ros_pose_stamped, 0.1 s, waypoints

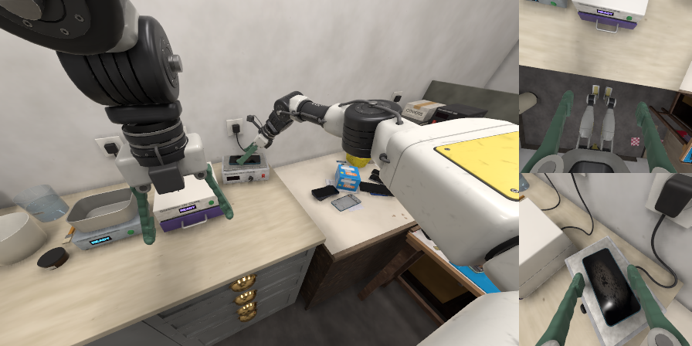R 872 -226 110, 39 51 -77, 80 -60 1, 87. L 434 12 279, 0 0 -100, 0 -100 0, 124. Head -22 38. Camera 202 -32 549, 73 -30 -62, -37 -93 0
right_pose: {position: {x: 0.8720, y: -0.2260, z: 0.1105}, orientation: {x: -0.841, y: -0.420, z: -0.307, w: 0.148}}
right_gripper: {position: 0.0867}
left_pose: {position: {x: 0.4344, y: 0.0118, z: 0.2789}, orientation: {x: 1.000, y: 0.000, z: 0.000, w: 0.000}}
left_gripper: {position: 0.1240}
head: {pan: -0.383, tilt: 0.662}

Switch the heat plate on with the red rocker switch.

right_pose: {position: {x: 0.8478, y: -0.2326, z: 0.1305}, orientation: {x: -0.856, y: -0.370, z: -0.341, w: 0.117}}
right_gripper: {position: 0.0837}
left_pose: {position: {x: 0.4338, y: 0.0113, z: 0.2791}, orientation: {x: 1.000, y: 0.000, z: 0.000, w: 0.000}}
head: {pan: -0.380, tilt: 0.670}
